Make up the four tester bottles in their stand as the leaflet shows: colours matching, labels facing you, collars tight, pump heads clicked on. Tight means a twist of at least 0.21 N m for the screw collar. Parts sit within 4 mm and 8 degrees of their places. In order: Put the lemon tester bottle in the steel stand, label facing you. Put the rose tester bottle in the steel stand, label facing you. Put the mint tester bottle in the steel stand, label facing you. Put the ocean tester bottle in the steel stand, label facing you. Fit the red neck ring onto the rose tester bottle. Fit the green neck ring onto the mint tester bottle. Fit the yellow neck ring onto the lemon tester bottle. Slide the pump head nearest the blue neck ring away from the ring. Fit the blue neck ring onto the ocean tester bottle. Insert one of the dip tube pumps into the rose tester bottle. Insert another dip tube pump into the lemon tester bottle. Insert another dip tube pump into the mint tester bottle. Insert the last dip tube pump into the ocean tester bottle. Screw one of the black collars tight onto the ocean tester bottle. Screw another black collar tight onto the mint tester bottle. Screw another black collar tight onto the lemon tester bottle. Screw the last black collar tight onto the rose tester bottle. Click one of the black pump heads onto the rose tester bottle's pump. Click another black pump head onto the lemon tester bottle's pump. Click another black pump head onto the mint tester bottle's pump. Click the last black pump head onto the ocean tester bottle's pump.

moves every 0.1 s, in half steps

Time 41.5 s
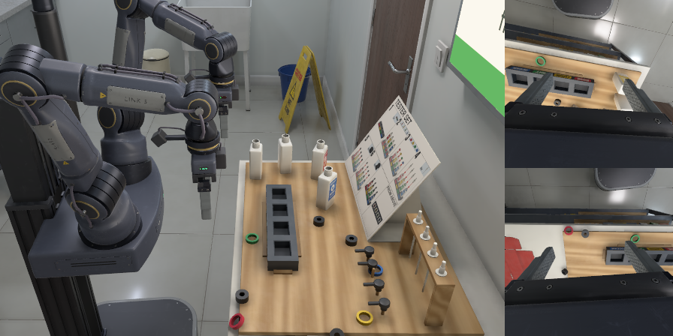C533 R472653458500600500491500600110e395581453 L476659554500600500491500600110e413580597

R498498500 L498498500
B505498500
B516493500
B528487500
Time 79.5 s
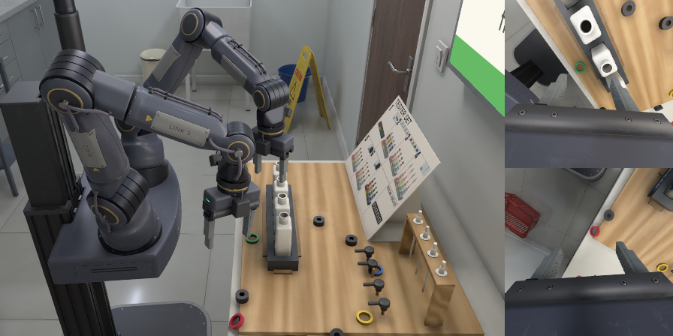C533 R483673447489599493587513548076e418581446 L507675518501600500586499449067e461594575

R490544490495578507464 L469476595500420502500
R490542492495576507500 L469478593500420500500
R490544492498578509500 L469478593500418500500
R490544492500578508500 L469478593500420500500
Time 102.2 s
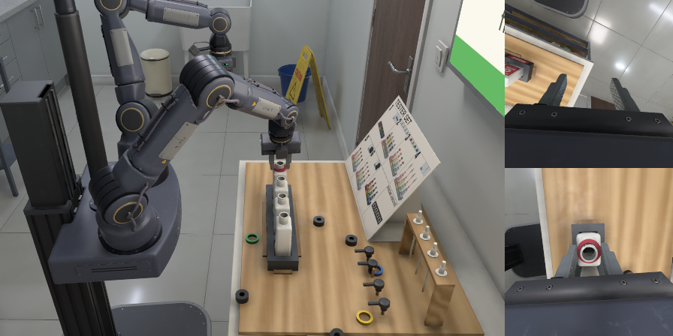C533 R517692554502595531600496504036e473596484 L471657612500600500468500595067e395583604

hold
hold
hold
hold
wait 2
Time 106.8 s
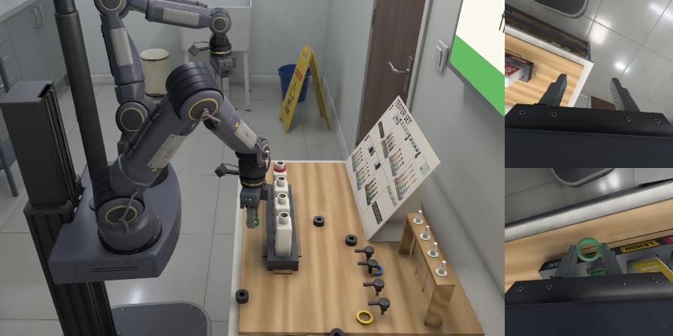C533 R497706509500600500517500599036e467592463 L471657612500600500468500595067e395583604

R523390501
R538400504
R565430508
R584462510
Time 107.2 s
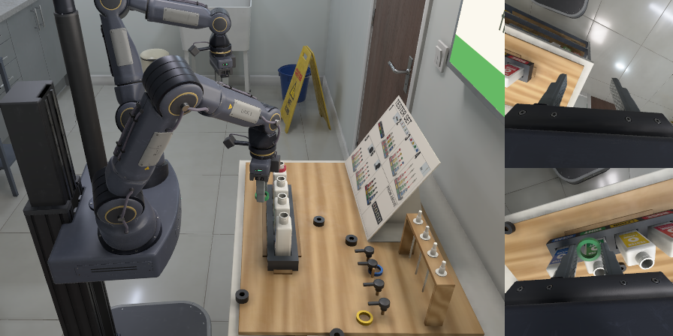C533 R505686510500600500517500599036e460588460 L471657612500600500468500595067e395582604

R573488507
R548500504
R519502502
hold
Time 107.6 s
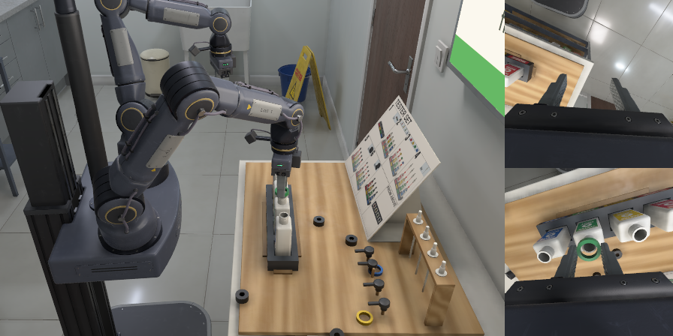C533 R516685512500600500517500599036e466592462 L471657612500600500468500595067e395583604

hold
hold
R500500498
R500504498
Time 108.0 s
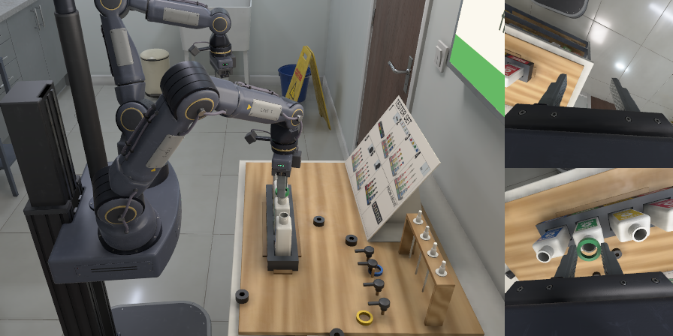C533 R516685512500600500517500599036e466592462 L471657612500600500468500595067e395583604

R500508498
R500510498
R498510498
R498510498
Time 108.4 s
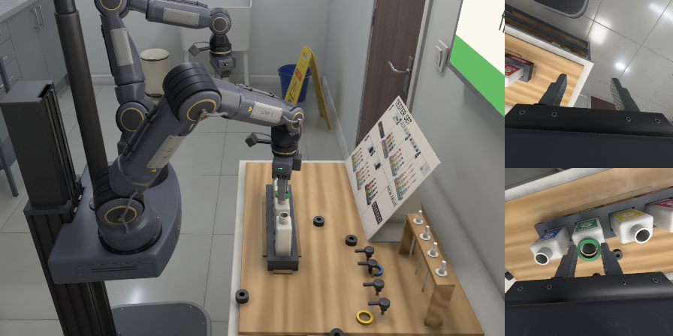C533 R517688512500600500517500599036e467592463 L471657612500600500468500595067e395583604

R498510498
R498510498
R498510500
R498512500
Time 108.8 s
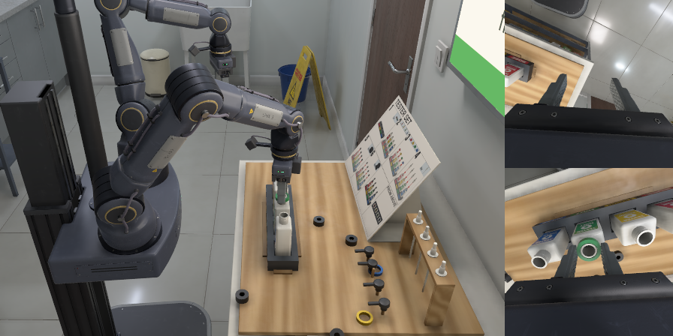C533 R517690512500600500517500599036e468593463 L471657612500600500468500595067e395583604

R498510498
R498510498
R500510498
R500510498
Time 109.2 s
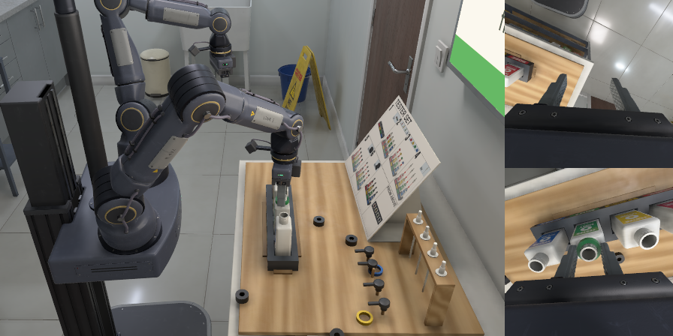C533 R517693512500600500517500599036e469594464 L471657612500600500468500595067e395583604

hold
hold
R498500498500500500513
hold
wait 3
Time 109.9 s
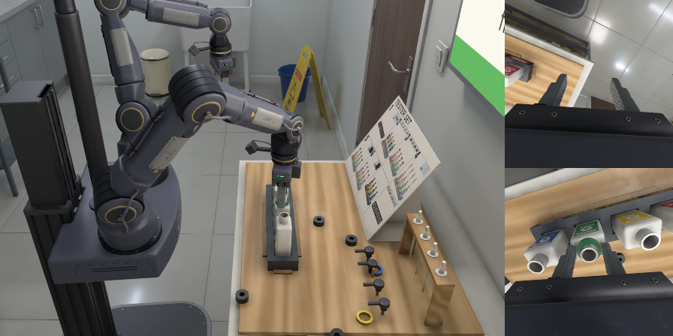C533 R517693512500600500517500599049e470594464 L471657612500600500468500595067e395583604

R498498500
hold
hold
hold
R501476496500498500500e493498487
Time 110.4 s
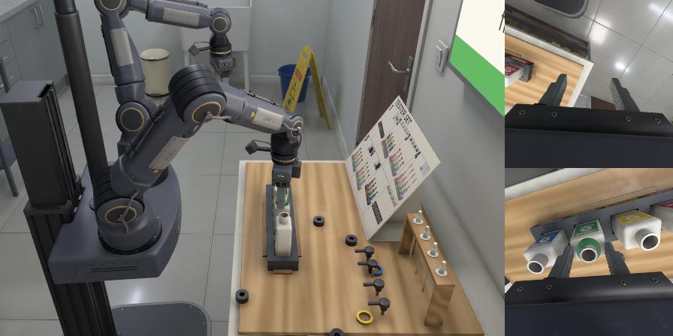C533 R517693512500600500517500599049e470594464 L471657612500600500468500595067e395583604

R505454487500496500500
R522452458502492500500
R539468432500490500503
R553492413500488500500
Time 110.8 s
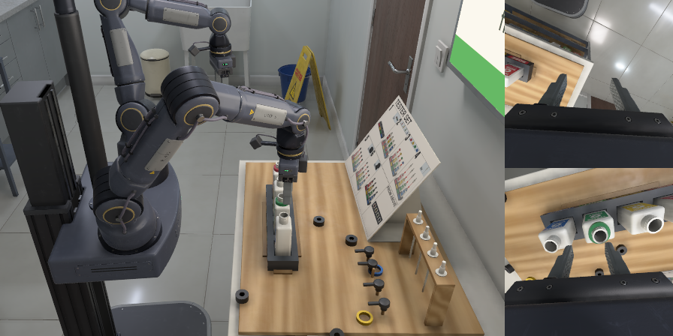C533 R521685504500600500512500599049e467593458 L471657612500600500468500595067e395583604

R554514410500488500500
R552528411500488500500
R550532411500486500500
R551534413500486500500
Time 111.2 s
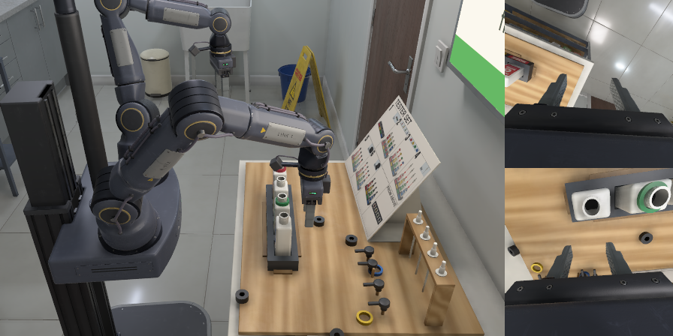C533 R533690486499600500502500600052e471598452 L471657612500600500468500595067e395583604

R551536415500488498500
R551536415500488498500
R551536413500488498500
R549534414500488498500e532550467
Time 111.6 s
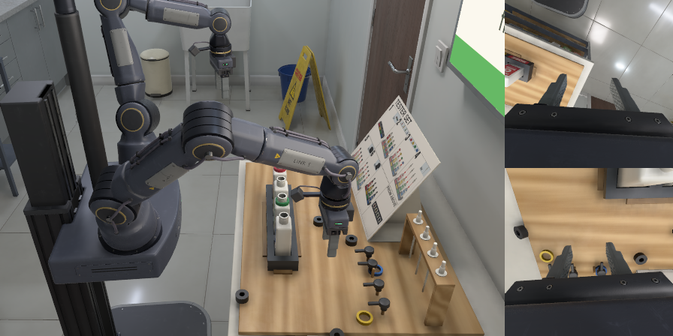C533 R545698468500600501493499600052e477606446 L471657612500600500468500595067e395583604

R551536413500488498500
R549536416500488500500
R550536418500488500500
R547540422500488498500
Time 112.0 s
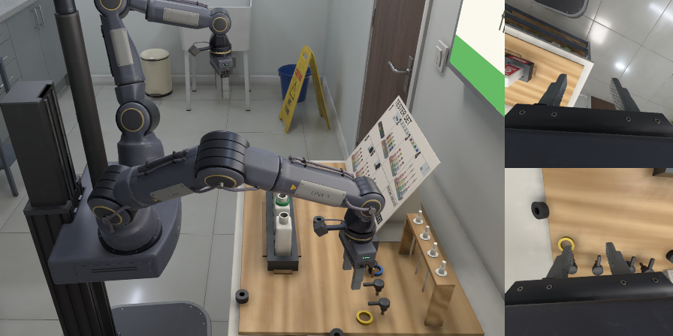C533 R556706449499600501484499599052e484618440 L471657612500600500468500595067e395583604

R540542432500490498500
R527536453498492498500
R512524479
R503510495500498498500
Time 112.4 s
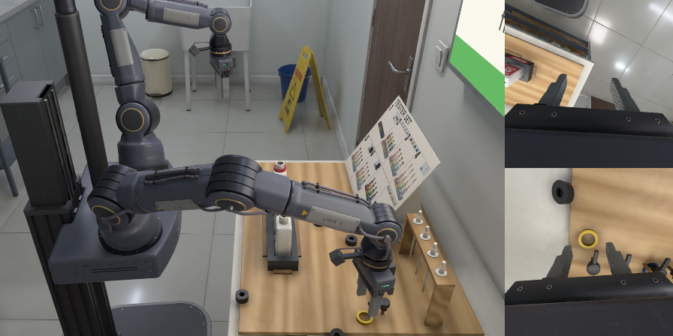C533 R562713439500600500478500598052e488628438 L471657612500600500468500595067e395583604

hold
hold
hold
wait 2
R497498505
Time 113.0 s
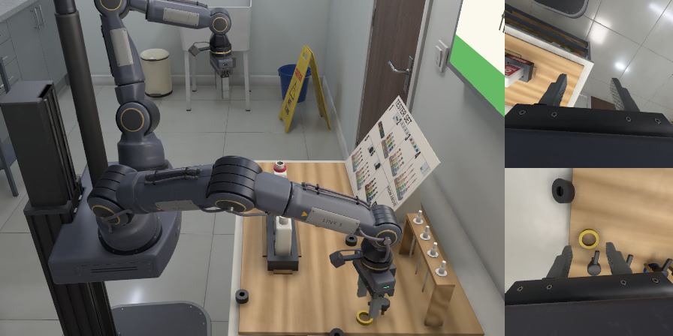C533 R562714439500600500478500597052e488628438 L471657612500600500468500595067e395583604

hold
hold
hold
R498506498
R498516498
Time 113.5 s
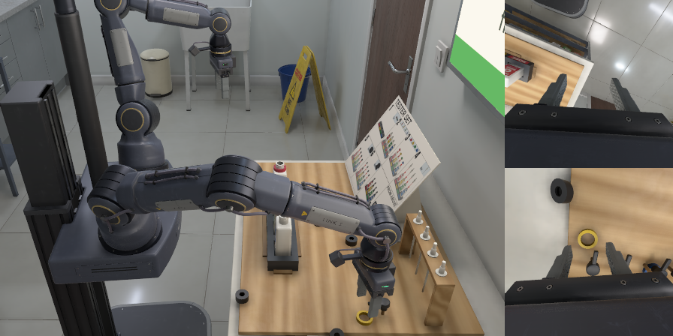C533 R562714439500600500478500597052e488628438 L471657612500600500468500595067e395583604

R498528498
R498534500
R498538500
R498534500500500500472
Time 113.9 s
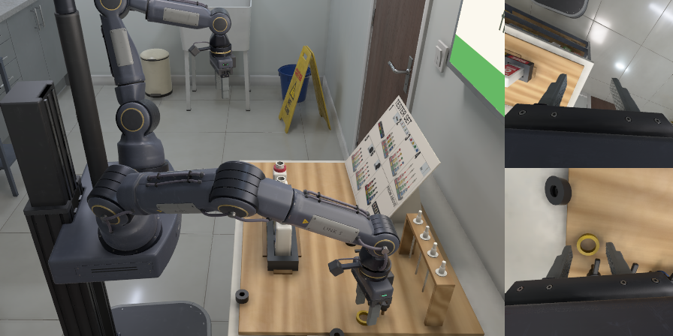C533 R562721439500600500478500597052e490632438 L471657612500600500468500595067e395583604

R498522500
R498508498
R498500498
hold
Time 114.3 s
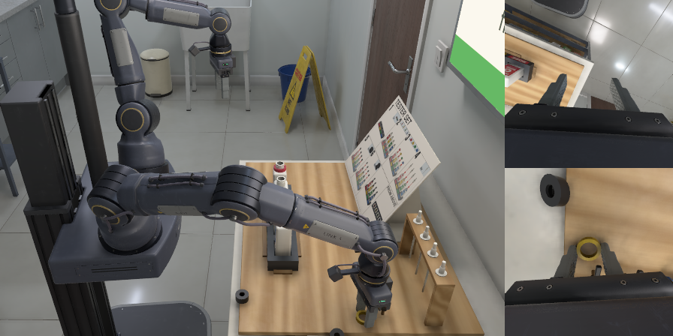C533 R562724439500600501478499597037e490634438 L471657612500600500468500595067e395583604

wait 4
R498500500
hold
hold
R493500497
R490498492
R488498490
R490494492
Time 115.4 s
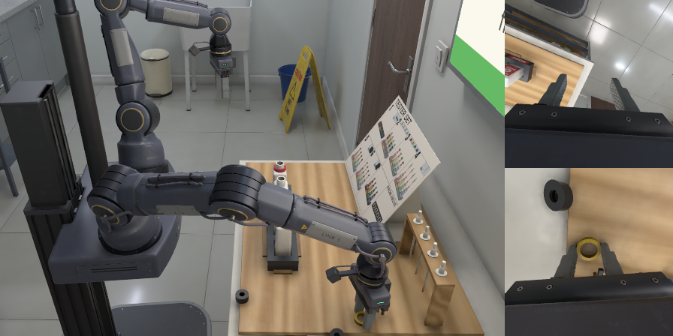C533 R561724438500600501478499597037e489633437 L471657612500600500468500595067e395583604

R495482495
R498468498
R498452500
R497438503
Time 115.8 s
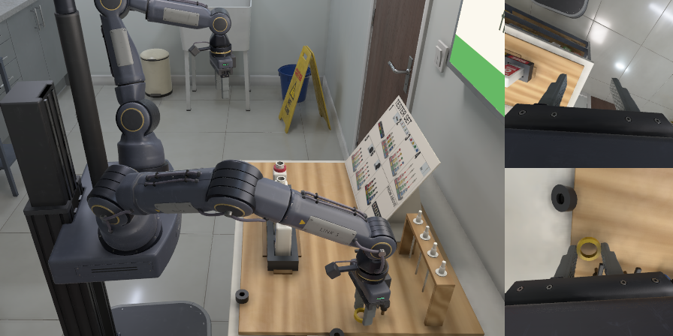C533 R560718437500600500478500597037e488629437 L471657612500600500468500595067e395583604

R492428512500494500500
R487420525498488500500
R478420548498486500500e475448509
R468430568500484500500
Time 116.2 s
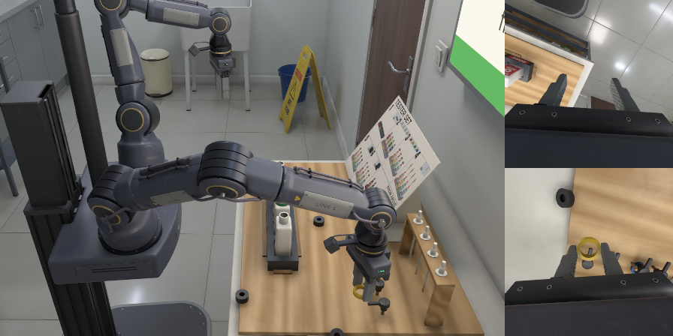C533 R558703443500600500471500596037e483619438 L471657612500600500468500595067e395583604

R461442584500484500500
R458456591500484502500
R457468593500484502500
R455474596502484502500
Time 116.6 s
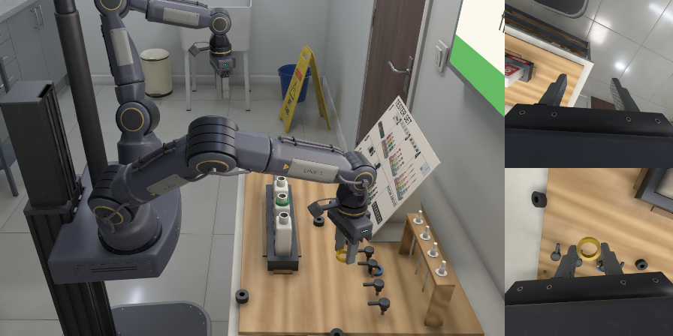C533 R549693461500600500460500592037e478608443 L471657612500600500468500595067e395582604

R455480596502484500500
R454482600500484500500
R454482598500484500500
R455482596500484500500
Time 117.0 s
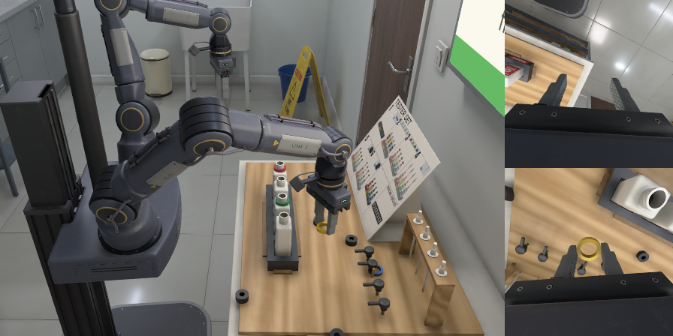C533 R540689482500600500449500586037e475602449 L471657612500600500468500595067e395582604

R454482598500482500500e498488527
R454482598500482502500
R455484596500484502500
R455484596502484500500
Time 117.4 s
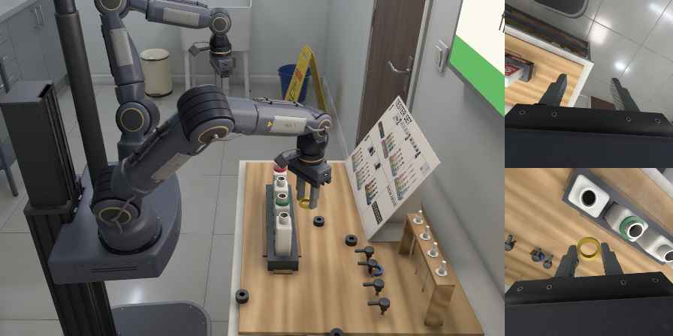C533 R531686503500600500439500579037e474600456 L471657612500600500468500595067e395583604

R453484596502484500500
R454482598500484500500
R456488598500484500500
R458496591500484500500
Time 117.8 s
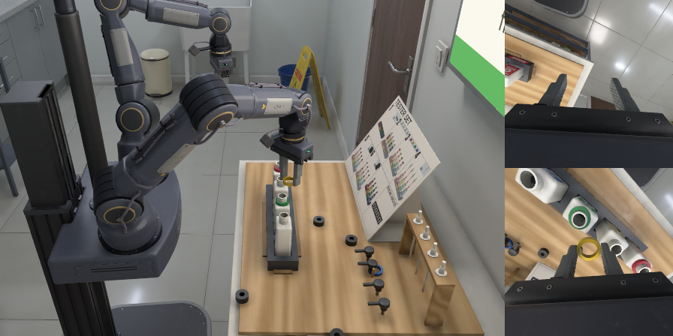C533 R521683524500600500430500571037e475598466 L471657612500600500468500595067e395583604

R469508564502490500500
R483516534502494500500
R492512510
R496504501
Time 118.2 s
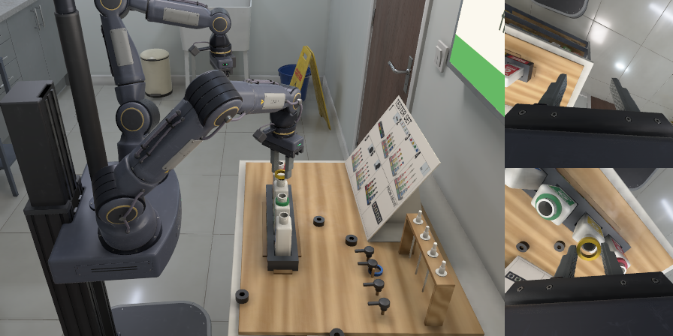C533 R517685533500600500426500567037e477599471 L471657612500600500468500595067e395583604

hold
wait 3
R499500496
hold
hold
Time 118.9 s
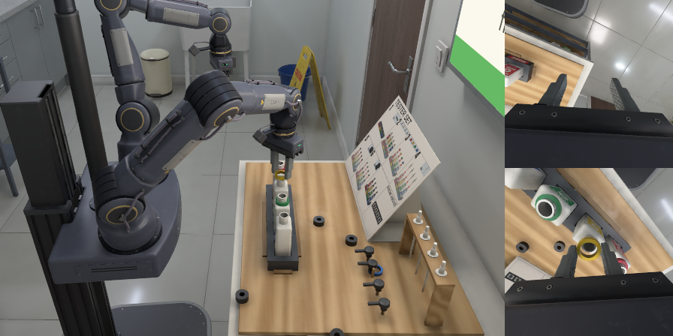C533 R517685533500600500426500567037e477599471 L471657612500600500468500595067e395583604

hold
R498500498
R500504500
R500508500
R500510500
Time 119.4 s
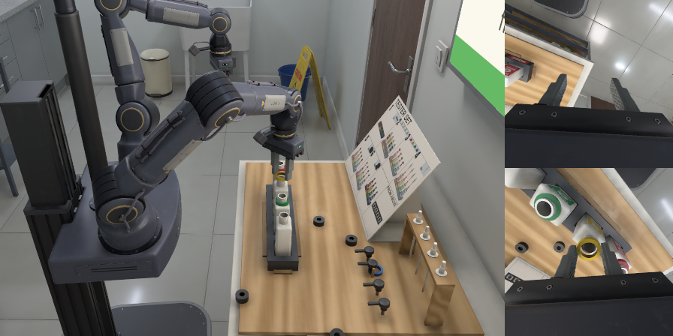C533 R517687533500600500426500567037e477600471 L471657612500600500468500595067e395583604

R498510498
R498510498
R498510498
R498510498
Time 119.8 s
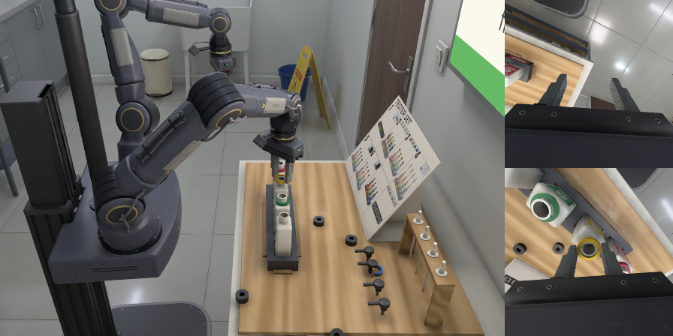C533 R517689533500600500426500567037e478600471 L471657612500600500468500595067e395583604

R498512498
R498512498
R500510498
R500510498
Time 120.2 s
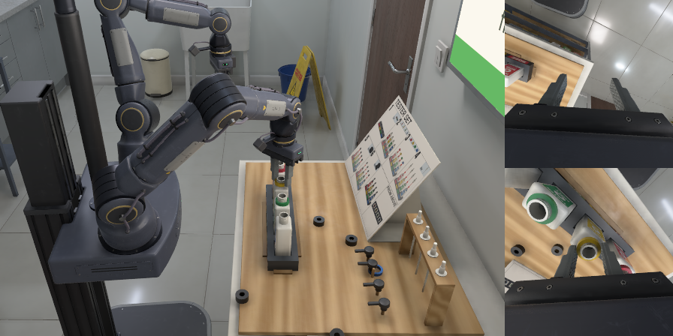C533 R517692533500600500426500567037e479601472 L471657612500600500468500595067e395583604

R498510498
Re507508496
hold
hold
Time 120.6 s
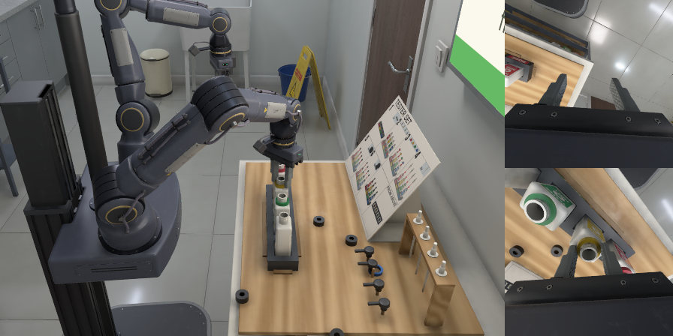C533 R517693533500600500426500567037e480602471 L471657612500600500468500595067e395583604

hold
R498500498500500500512
hold
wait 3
R500498498
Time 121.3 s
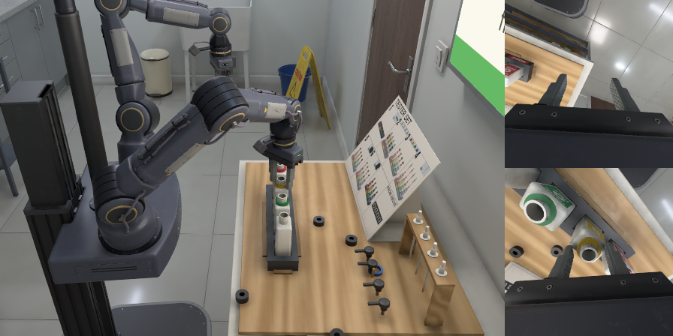C533 R517693533500600500426500567049e480602471 L471657612500600500468500595067e395583604

hold
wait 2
R501474496500504500500
R508452488500510500500
R529452465500518500500
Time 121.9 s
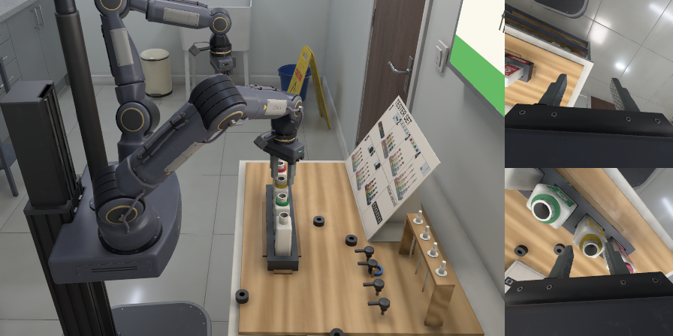C533 R518688532500600500428500570049e478601470 L471657612500600500468500595067e395583604

R552472438500526500472
R567496422500530500500
R569516420500530500500
R569528422500532500500
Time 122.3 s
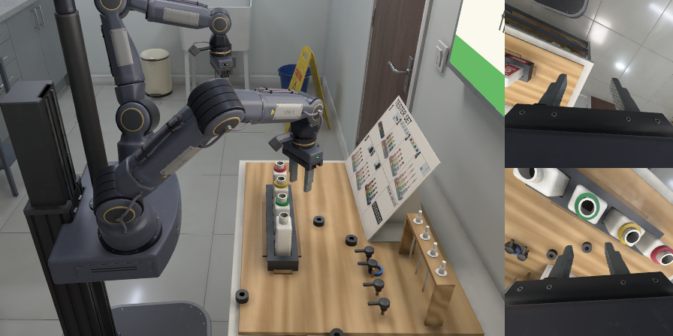C533 R531686518500600500444500583049e479602465 L471657612500600500468500595067e395583604

R569534422500532498500
R567536424500530498500
R567538422500530500500
R565536424500530500500
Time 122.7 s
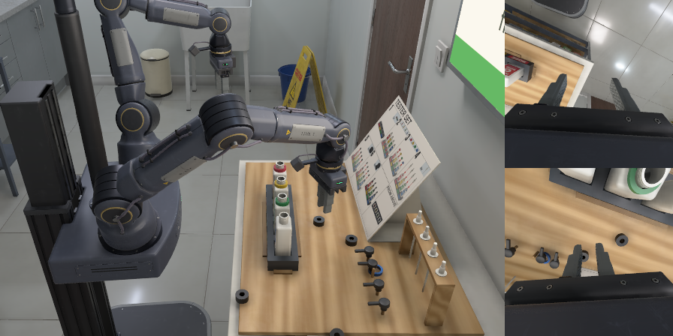C533 R546694502499600500464500593021e484609461 L471657612500600500468500595067e395583604

R567538424500530498500
R567542424500532498500
R564546427500530498500
R555552435500528498500e536566488
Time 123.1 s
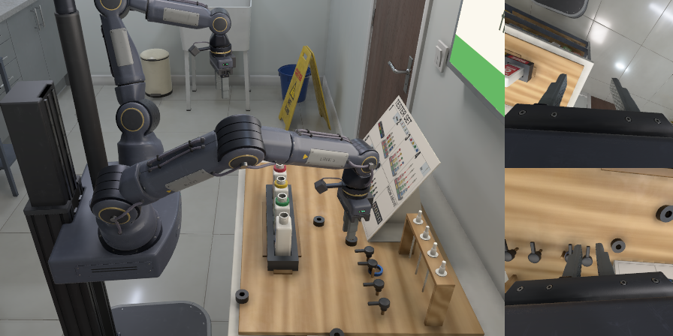C533 R560703486500600500486500599021e491619459 L471657612500600500468500595067e395583604

R547558445500528498500e531566491
R527546465500520500500
R511530485500510500500
R502512498500504498500
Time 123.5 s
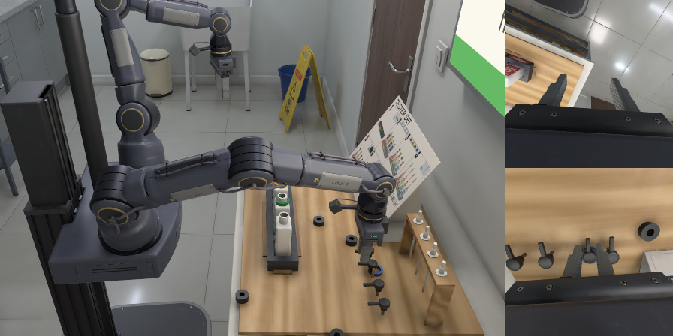C533 R567713478499600500500500600021e496629458 L471657612500600500468500595067e395583604

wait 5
R498498500
hold
R498498500
hold
R498498500
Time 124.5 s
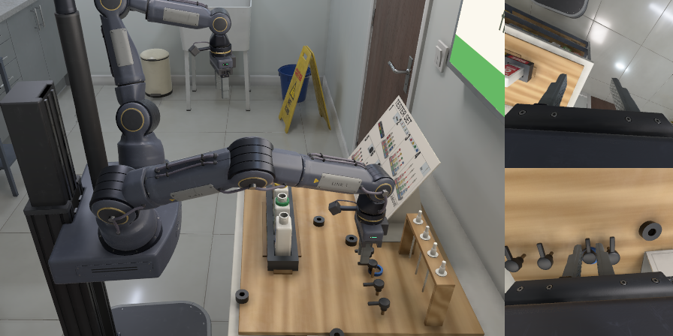C533 R568714478500600500501500600021e496629458 L471657612500600500468500595067e395583604

hold
R498506498
R498516498500502502500
R496528499
R498530498500500500479
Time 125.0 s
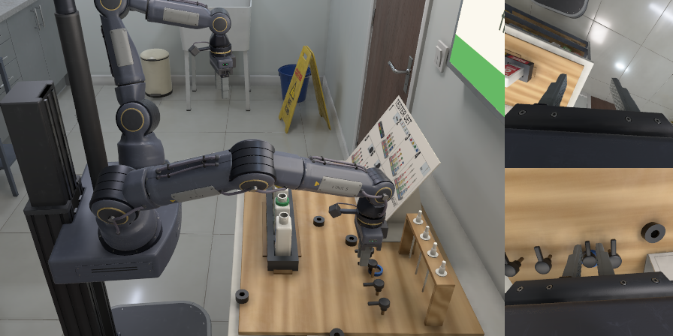C533 R567717478499600500502500600021e497631459 L471657612500600500468500595067e395583604

R498520498
R498508498
hold
hold
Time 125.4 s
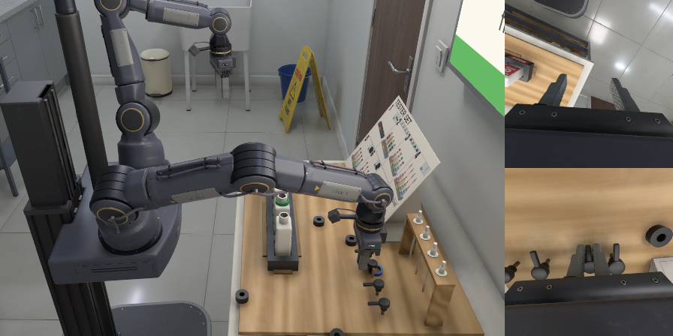C533 R567720478499600500502500600008e497633459 L471657612500600500468500595067e395583604

hold
hold
hold
R498492500
R492484500
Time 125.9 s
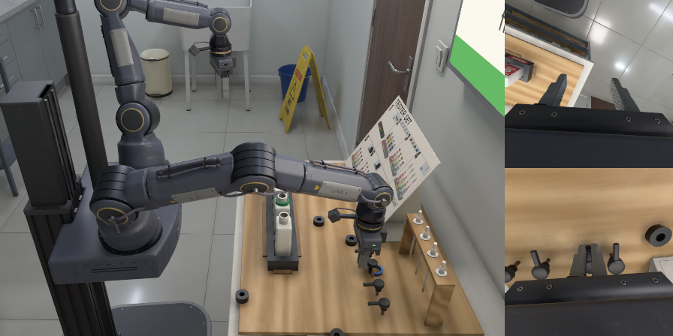C533 R567719478499600500502500600007e497632459 L471657612500600500468500595067e395583604

R473482500
R453486498
R438492495
R436500496
